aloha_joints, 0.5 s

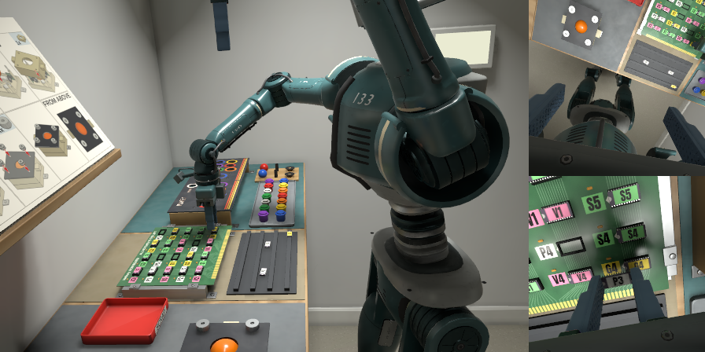R joints 87 62 -112 99 -95 66 -134, 438 -342 933, 0 1 -100, -15 -99 -1, 31. L joints 157 4 -117 69 -23 103 -125, 353 0 1438, 0 0 -100, 0 -100 0, 110. Torso joints 506. Base. Camera 339 830 1482, -5 -94 -34, -100 7 -7
[2.732, 0.070, -2.040, 1.196, -0.405, 1.792, -2.176, 1.00, 1.519, 1.089, -1.954, 1.720, -1.656, 1.146, -2.341, 0.28, 0.506, 0.000, 0.000, 0.000]

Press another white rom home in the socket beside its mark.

[2.732, 0.068, -2.040, 1.188, -0.405, 1.798, -2.177, 1.00, 1.457, 0.783, -1.881, 1.048, -1.435, 1.185, -2.742, 0.13, 0.504, 0.000, 0.000, 0.000]
